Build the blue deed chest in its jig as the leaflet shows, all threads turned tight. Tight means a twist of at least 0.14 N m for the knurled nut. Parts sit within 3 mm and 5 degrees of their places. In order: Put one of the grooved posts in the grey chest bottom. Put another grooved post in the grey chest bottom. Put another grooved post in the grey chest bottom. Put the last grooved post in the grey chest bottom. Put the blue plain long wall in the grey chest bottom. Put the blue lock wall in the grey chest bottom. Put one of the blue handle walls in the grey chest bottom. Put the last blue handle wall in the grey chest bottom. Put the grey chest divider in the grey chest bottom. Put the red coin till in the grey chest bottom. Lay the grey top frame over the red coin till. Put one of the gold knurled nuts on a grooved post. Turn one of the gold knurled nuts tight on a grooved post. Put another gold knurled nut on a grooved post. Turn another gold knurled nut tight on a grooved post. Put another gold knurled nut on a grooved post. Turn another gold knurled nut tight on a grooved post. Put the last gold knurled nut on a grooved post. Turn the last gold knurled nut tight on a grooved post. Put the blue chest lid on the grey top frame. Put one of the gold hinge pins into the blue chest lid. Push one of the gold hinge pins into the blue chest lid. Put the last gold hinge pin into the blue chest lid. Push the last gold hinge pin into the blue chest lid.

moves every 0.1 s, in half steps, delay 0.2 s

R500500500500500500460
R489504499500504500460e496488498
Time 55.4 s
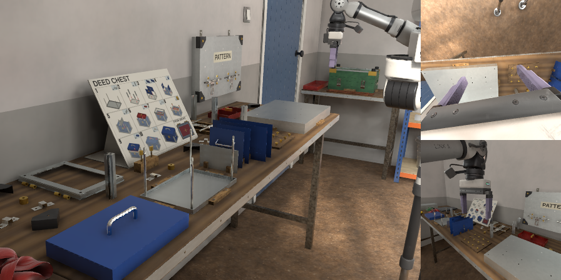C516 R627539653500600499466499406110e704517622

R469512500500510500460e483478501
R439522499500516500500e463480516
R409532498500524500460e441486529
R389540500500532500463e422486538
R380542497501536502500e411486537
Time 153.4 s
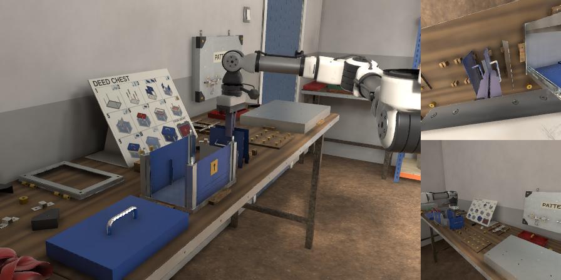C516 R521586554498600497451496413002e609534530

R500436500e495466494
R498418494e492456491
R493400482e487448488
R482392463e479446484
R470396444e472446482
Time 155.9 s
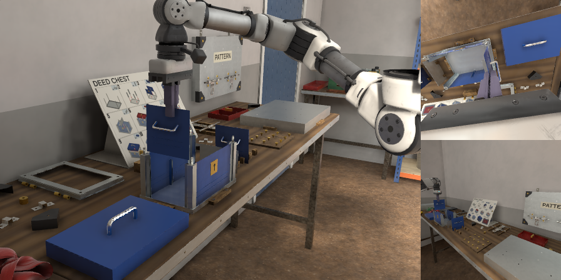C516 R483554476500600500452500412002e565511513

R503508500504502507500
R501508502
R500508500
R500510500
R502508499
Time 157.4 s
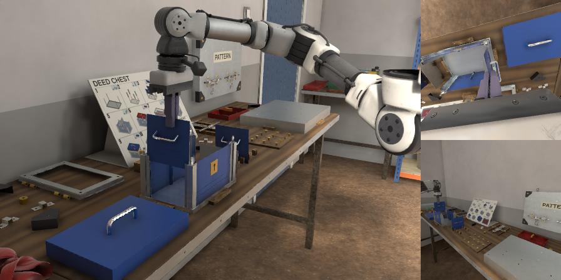C516 R483560476500600500452500412002e565515515

hold
R500520500e501502502
R498542501e500512506
R498564501e499526511
R500580500e499536514
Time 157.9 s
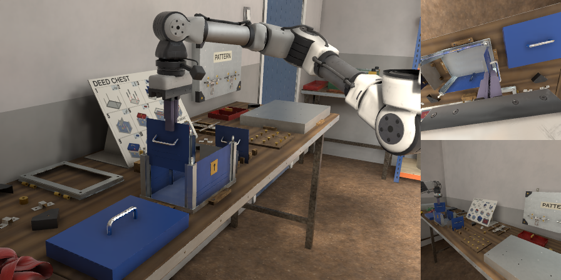C516 R483565476500600500452500412002e565516515

R502582499e498538513
R502574499e498534510
R500554500e498524507
R500534500e498516504
R500514500e500508503
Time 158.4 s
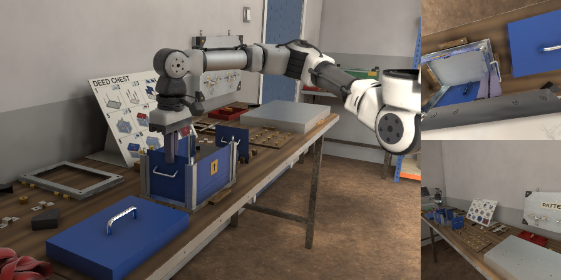C516 R483585476500600500452500413002e564525518

Re500502500
hold
hold
R500500500
hold
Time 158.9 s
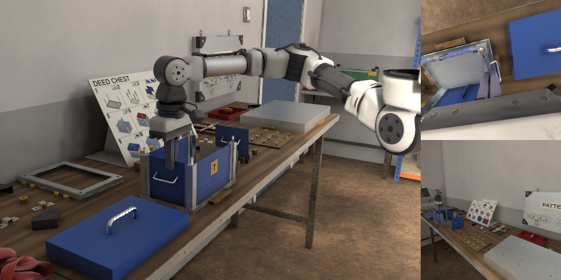C516 R483586476500600500452500413002e564526518

hold
hold
R500500500500500500524
hold
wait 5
R500486500
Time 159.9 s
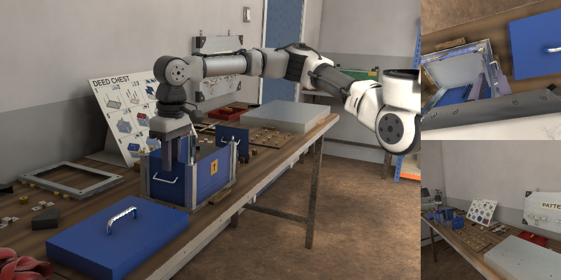C516 R483586476500600500452500413026e564526518

R501468502
R507456515
R516456531
R535460562502500499500e548480517
R551466593e572482526
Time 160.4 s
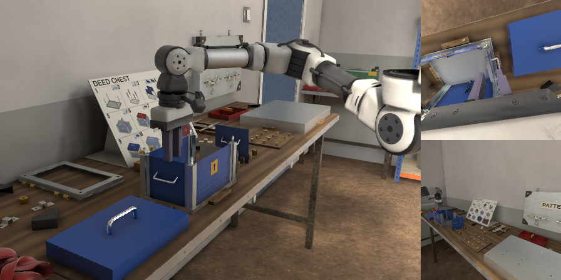C516 R485578480500600500452500413026e567523519

R563472614503500497500e586492530
R567478622e587496525
R567484625503500497500e585496520
R567486625504500499500e581498515
R567488625504500499500e573502512
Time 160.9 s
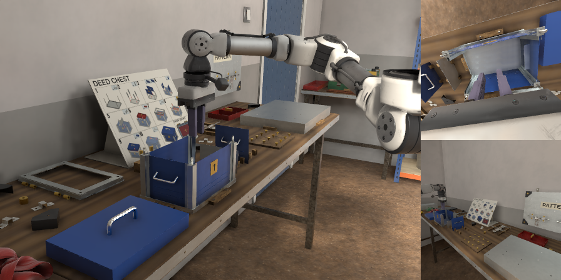C516 R501571510501600502452503412026e589520526

R567488625503500497500e565504508
R567490625503500497500e556504505
R568494623503500497500e549506503
R563500611503500497500e541508502
R553506596504500499500e528508502
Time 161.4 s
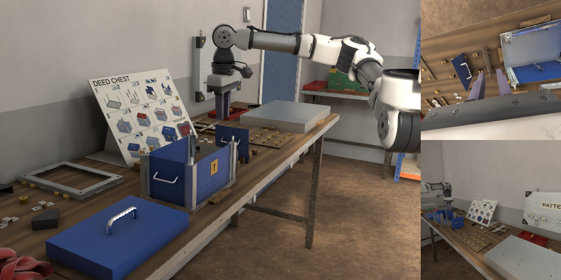C516 R519568543502600505452505412026e606522528

R534516568504500499500
R521522540
R509516516
R502506506
hold
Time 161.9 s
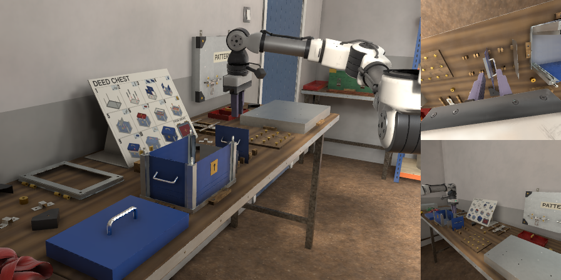C516 R527572560503600507452507413026e611525528

hold
R495520510
R491540521
R492554515
R495558507e501522504
R498550501
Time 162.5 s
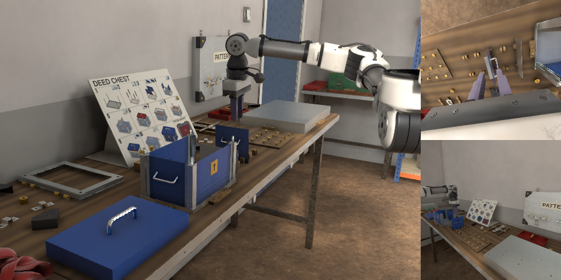C516 R526577563503600507452507413026e610529529

R500534500
R500518500
R500506500
hold
hold
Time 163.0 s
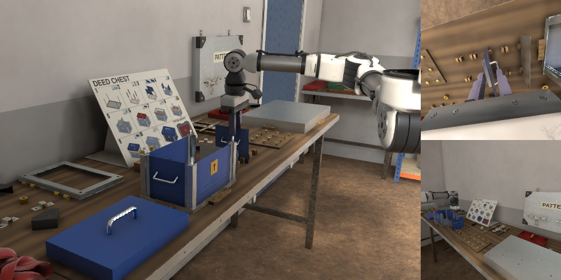C516 R526587563503600507452508413026e610532530

R500500500500500500474
hold
hold
hold
hold
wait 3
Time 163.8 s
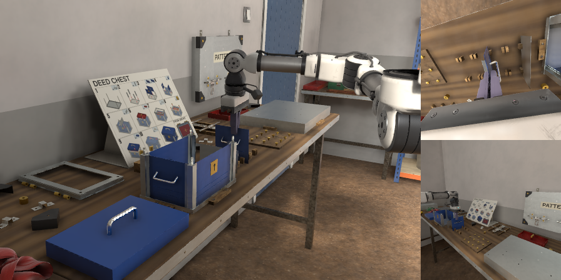C516 R526587563503600507452508413002e610532530

R500490500
R500472500
R500450500
R500436500
R499420498500496500500e492458491
R498400494500486500500e491448487
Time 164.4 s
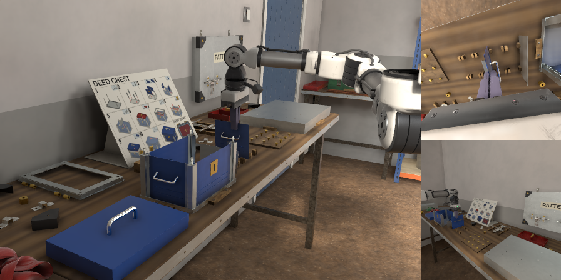C516 R526580563503600507452507413002e610528529

R492392488500470500500e486452486
R487402479500450500500e484460487
R482422473499432498500e484470490
R480446467499418498500e486486496
R477468464497412500500e490500501
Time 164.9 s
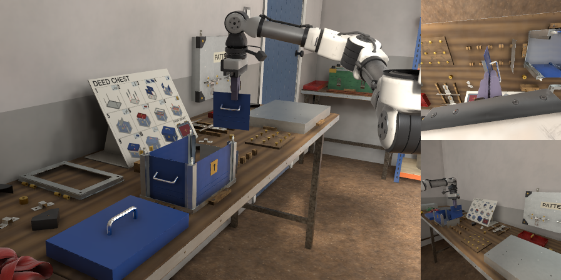C516 R524554559501600507479507402002e606517526

R477488464497408500500e490510503
R476500463499406498500e488516505
R478506461499406498500e487518506
R479508463497406497500e484518506
R479508463497406497500e483514504
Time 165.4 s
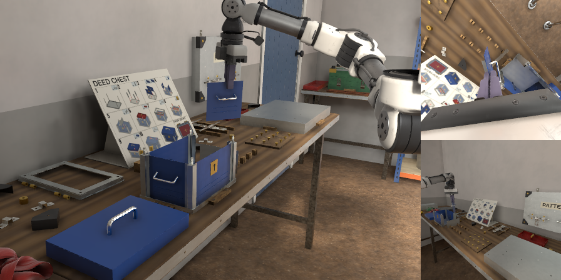C516 R518549549497600504560505420002e603519527

R478508461499406498500e487494498
R479508463499406498500e489492496
R480506462500406497500e480506501
R479506463500406497500e476512502
R479508463500406497500e480492496
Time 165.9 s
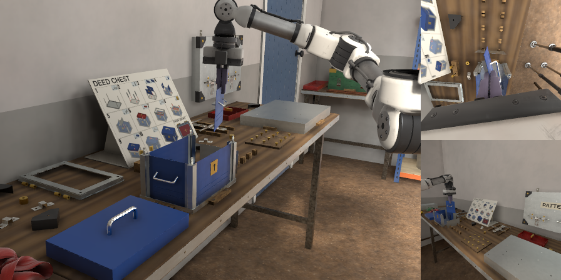C516 R512551539497600500600503496002e599521527

R479508463500408497500e482490494
R481506466502414499500e480502498
R484506472502426499500e480510501
R487504479502442499500e483510501
R490502485500460500500e487506500
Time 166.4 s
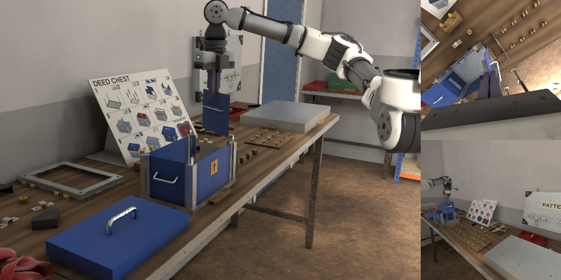C516 R507553530500600500570500572002e593521527

R495502491500478500500
hold
R500498500500498500500
hold
hold
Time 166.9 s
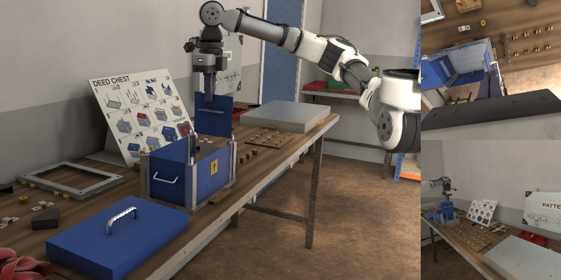C516 R505554527500600500549500587002e592522527

R498500501499500498500
R497502503497500497500
R496504501499500496500
R494502502499500496500
R495500504496500495500
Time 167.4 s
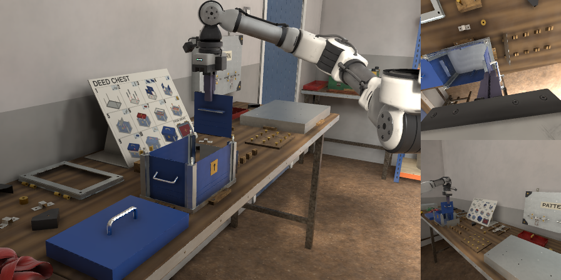C516 R505554527502600499548500588002e590522526

R495502504496500495500
R496504501
R497506500
R500508500
R500510500e504494499
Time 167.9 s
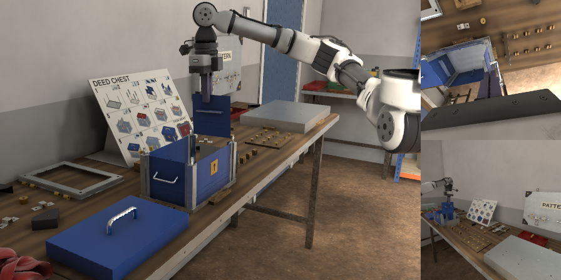C516 R503555528505600497548500588002e587523526

R498508501e505484496
R498504501e499484496
R498504501e502488496
R500506500
R502506499501500502500
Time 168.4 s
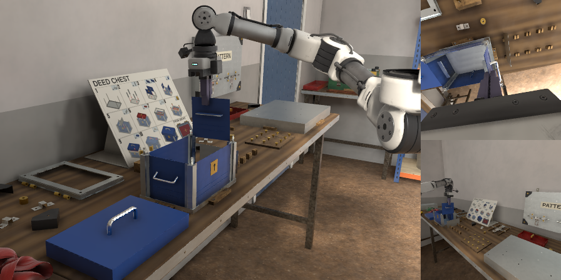C516 R503557528505600497548500588002e588520525

R503508497503500503500
R504508499501500504500
R504510499501500504500
R504510499503500503500
hold
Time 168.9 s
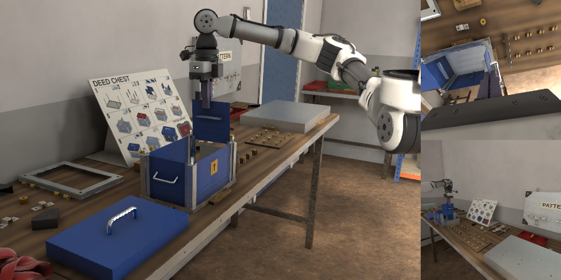C516 R504559527503600498548500588002e591521526

hold
hold
R502520499
R502544499e508516506
R500566500e511528509
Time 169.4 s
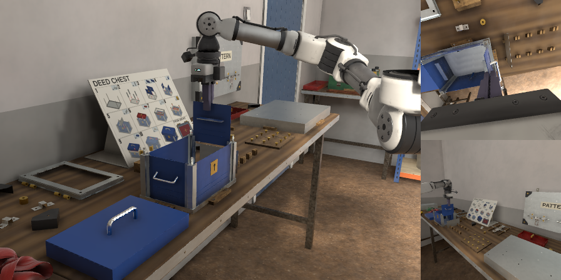C516 R504561527502600499548500588002e592523527

R500578500e509538511
R500582500e509542511
R500574500e509534508
R500554500
R499534498
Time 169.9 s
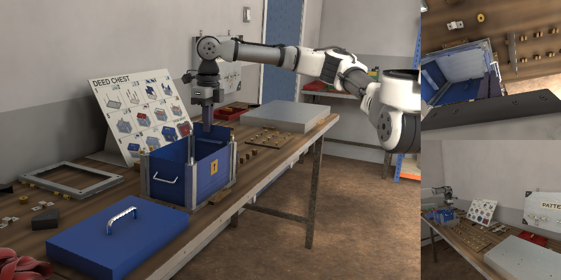C516 R504580527502600499548500588002e594532529

R499514498
hold
R500502500498500501500
hold
R500500500500500500500
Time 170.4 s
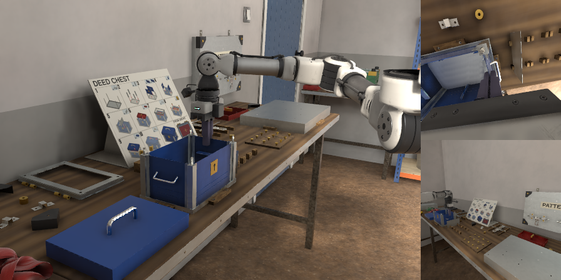C516 R504586527502600499548500588002e594534530

hold
hold
hold
R500500500500500500524
hold
hold
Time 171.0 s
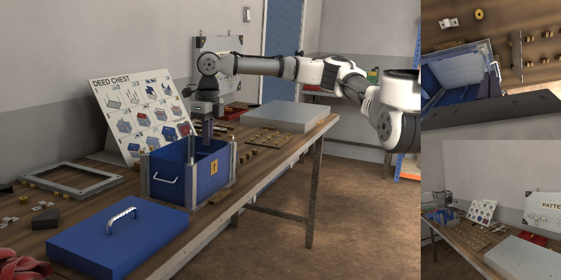C516 R504586527502600499548500588002e594534530

hold
hold
hold
hold
R500484500
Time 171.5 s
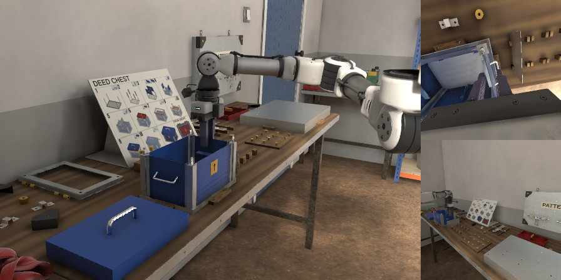C516 R504586527502600499548500588026e594534530

R501466502
R506454513
R513454534500500503500
R522458560498500504500e523482499
R530466582497500503500e526484499
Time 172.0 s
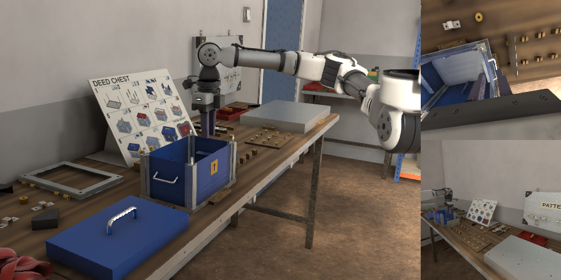C516 R505578531501600499548500588026e595531529

R529496578497500503500
R521534558
R513550534501500502500
R505546512
R501528502
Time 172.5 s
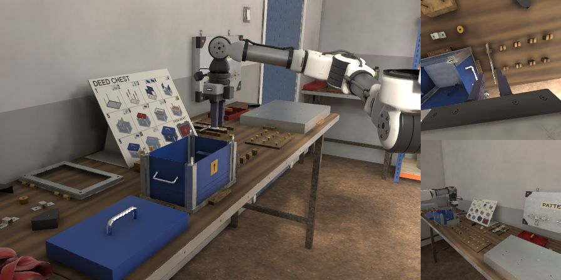C516 R511580547498600497548503588026e601534530

hold
hold
hold
R502518490498500501500e504506502
R503540482e513516502
R503554485e508524503
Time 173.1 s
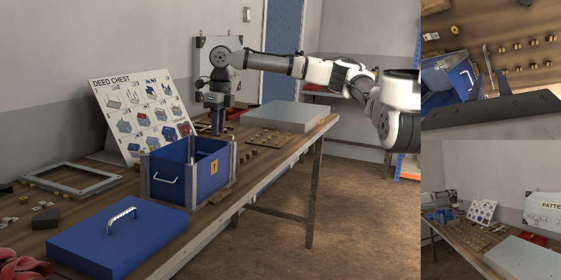C516 R511584547498600498548503588026e602536531

R501556492e505530503
R500548497e500526503
R500536500e501518502
R500518500e503506500
hold
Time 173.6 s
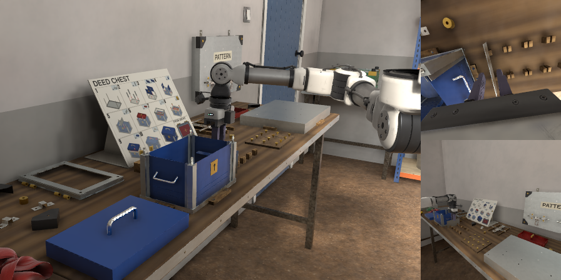C516 R512597545498600497548504588026e603542531

R500500500
hold
R500500500499500498474
hold
hold
hold
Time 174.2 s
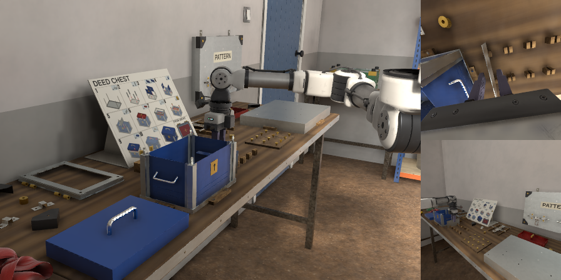C516 R512598545498600497548504588026e603543531

hold
hold
R500496500
R500482500
R500462500
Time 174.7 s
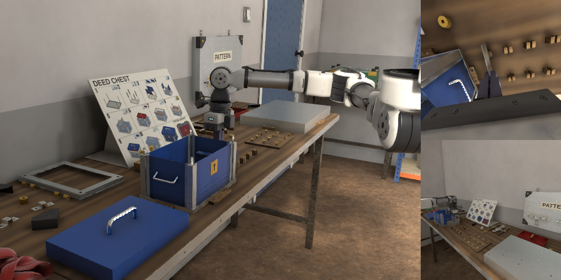C516 R512598545498600496548504588001e603542531

R500446500
R500430500e499464496
R499410498e496450493
R496390495e491442489
R494380487e486438486
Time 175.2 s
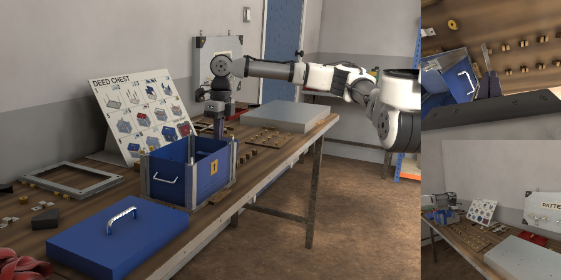C516 R512585545498600496548504588001e602534531

R489380475e479440484
R478396456e472448482
R468418435502500499500e466456482
R460458416e464470486
R454494400503500500500e460484490
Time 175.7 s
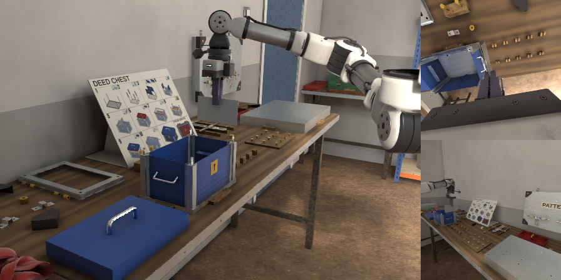C516 R508555537498600497548504588001e595519526

R452522394e455494491
R452536397502500499500e453504491
R459542412502500499500e454510492
R467544431e464512494
R479538457
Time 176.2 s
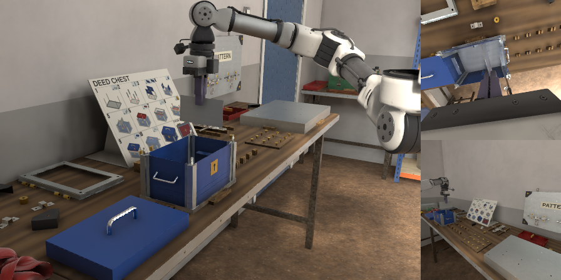C516 R496557510499600499548501588001e583518523

R490530479500500500500
R496516493
hold
R501500502
hold
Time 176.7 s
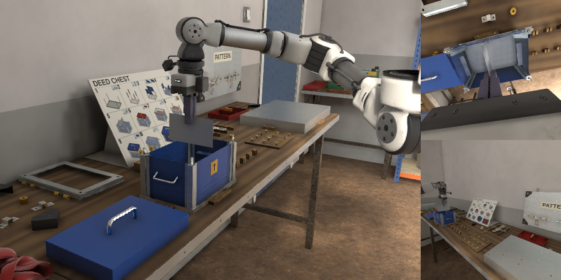C516 R492565502500600500548500588001e580521523

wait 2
R500500500
R502504499
R502506499
R501508502
R501508502
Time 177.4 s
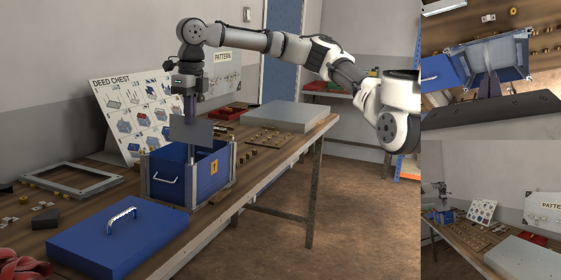C516 R493565502499600500548501588001e580521524

R500510500
R500512500
R500512500
R502510499
R502510499
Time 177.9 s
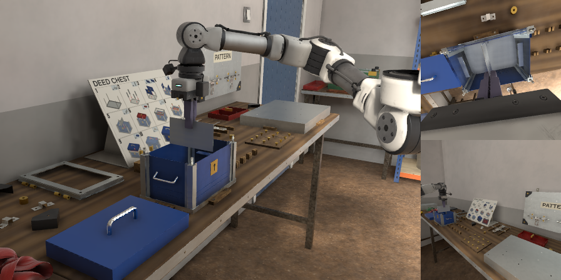C516 R493568502499600500548500588001e580523524

R500508500
hold
hold
R500500500
hold
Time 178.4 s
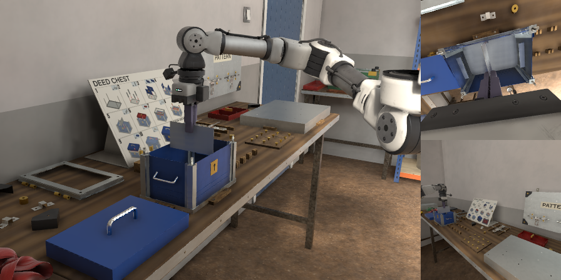C516 R493570502499600500548500588001e580524525

R500510500
R500526500e500508503
R500538500e500508503
R500538500
R500526500
R500512500
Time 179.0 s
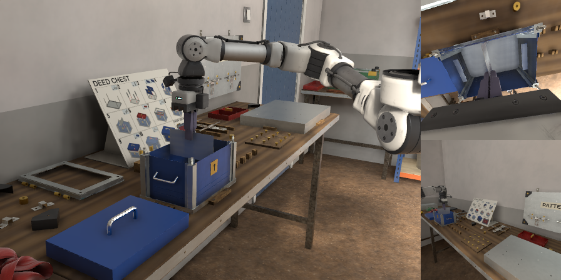C516 R493577502500600500548500588001e581526525

hold
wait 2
R500500500
R500502500500500497500
R500506500
R500510500
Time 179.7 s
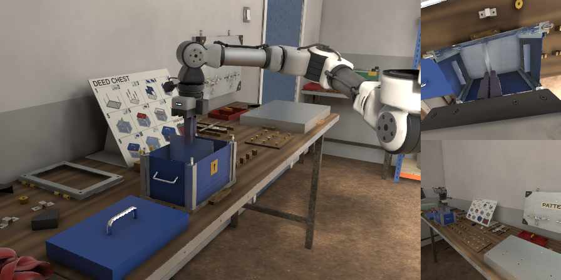C516 R493579502500600500548500588001e580527525

R500512500
R500512500
R502508499
hold
R500500500
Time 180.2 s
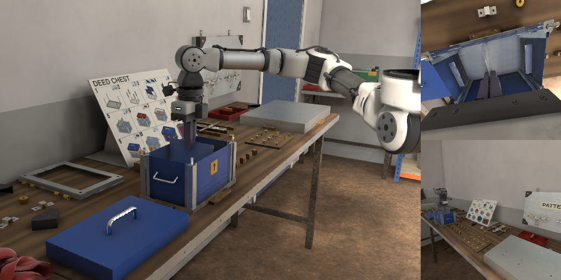C516 R493582502501600500548500588001e580529526

hold
hold
R500520500
R500542500
R500558500e502526506
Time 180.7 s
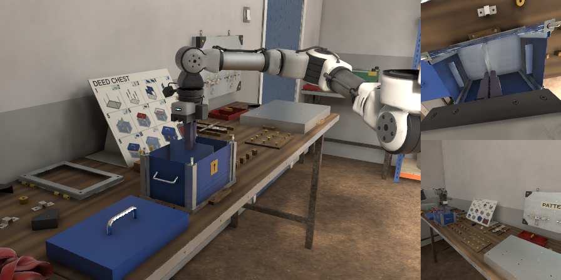C516 R493584502501600500548500588001e580530526

R500562500e501522504
R500550500
R502534499
R500516500
R500504500
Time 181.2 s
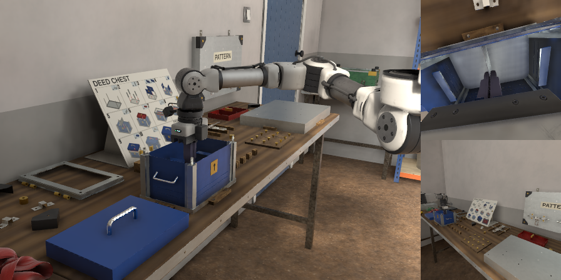C516 R493597502501600500548500588001e580536527

hold
hold
R500500500
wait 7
R500500500500500500524
hold
hold
hold
hold
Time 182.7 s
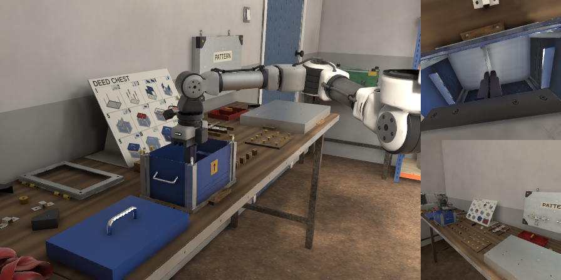C516 R493598502501600500548500588009e580536527

hold
R500496500
R500478500
R501456502500504500500
R505432512500514500500e510464497
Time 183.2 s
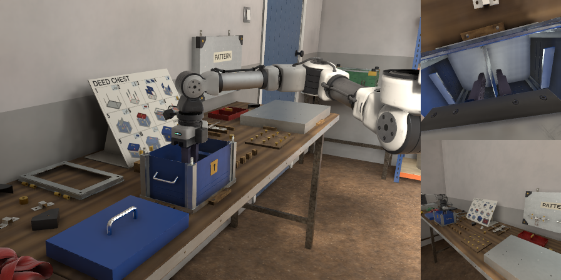C516 R493597502501600500548500588025e580535527

R508420525500528500500e515456495
R514424544500548500500e523456496
R519436560500566500500e530462498
R523452567500578500500e533466498
R524462569500582500500e533472498
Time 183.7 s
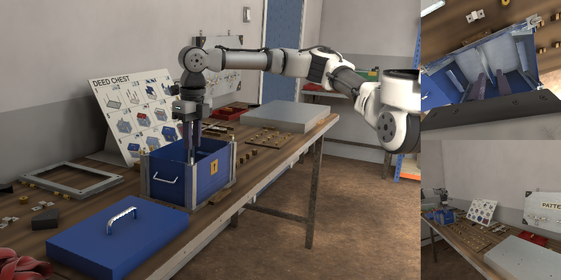C516 R495579509500600500571500571025e585525526

R524470571500582500500e528480499
R524476574500582500500e524478498
R524480574500582500500e524482498
R524484569500580500500e519484497
R521494561500572500500e516488497
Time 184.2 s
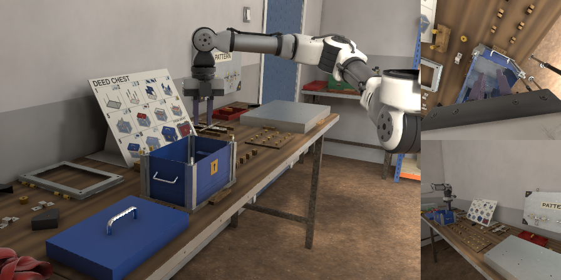C516 R501569528500600499600500501025e592519526

R516502550501558502500e510494499
R512512532502538499500e507502502
R506518519502520499500e503506503
R501514507500508500500e501504502
R501506502
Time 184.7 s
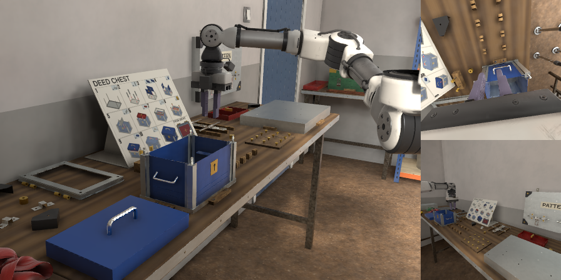C516 R506569542500600500587500450025e595518526

hold
hold
hold
B501498500
B502495500
B504492500
